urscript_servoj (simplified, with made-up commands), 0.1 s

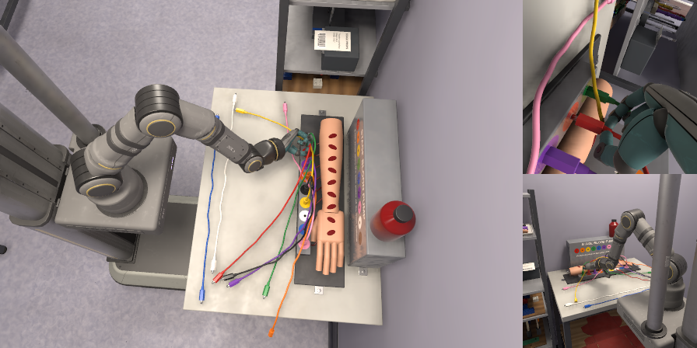R joints -25 42 -10 112 -22 -49 -52, 590 186 894, 88 -11 -46, 16 98 9, 0, tips 14 31 90, 16 46 92, 6 38 53. Torso joints 552. Base. Camera 485 -286 1901, -3 35 -94, 100 8 -1
servoj([-0.4334, 0.7346, -0.1751, 1.9569, -0.3821, -0.8485, -0.9027])
rq_move(255)
set_thumb([0.014, 0.031, 0.090])
set_index([0.016, 0.046, 0.092])
set_middle([0.006, 0.038, 0.053])
set_torso([0.552])
set_base([0.000, 0.000, 0.0000])

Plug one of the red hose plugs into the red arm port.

servoj([-0.4324, 0.7512, -0.1751, 1.9527, -0.3792, -0.8558, -0.9065])
set_thumb([0.016, 0.045, 0.082])
set_index([0.018, 0.033, 0.083])
